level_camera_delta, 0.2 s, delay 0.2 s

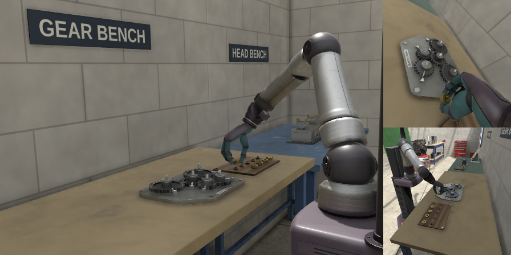R 150 319 1365, 0 100 0, -100 0 -8, 20, tips 15 28 124, 22 62 126, 3 63 125, -12 56 121, -27 58 109. Base. Camera 1241, 0 14 99, 100 3 0

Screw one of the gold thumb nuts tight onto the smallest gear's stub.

R446477428500436500485t502517495i499489496m501495498r500500500l500500500 B500500500
